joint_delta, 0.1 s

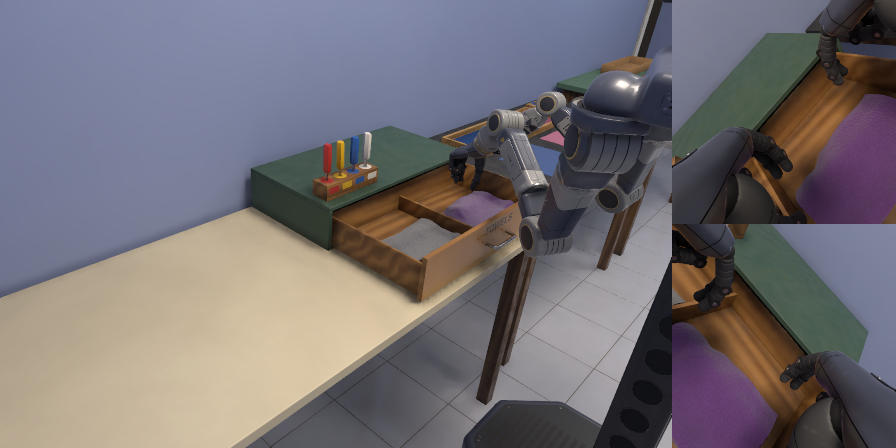R joints 45 25 -36 105 29 -89 -16, 493 -251 933, 0 0 -100, 95 30 0, 82, tips 15 -2 124, 24 96 126, 7 95 125, -10 40 66, -22 39 60. L joints -48 31 13 91 -17 -85 13, 484 -76 935, 0 0 -100, -95 30 0, 43, tips 15 -18 124, 23 -75 125, 6 -76 126, -10 -40 66, -21 -39 59. Torso joints 614. Base. Camera -192 1163 1538, 60 -64 -49, -71 -70 4

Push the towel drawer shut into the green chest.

R501502501503502496501496t500504500i500496500m500496500r500500500l500500500 L489498506510495492501498t500498500i500502500m500503500r500500500l500500500 B500500500
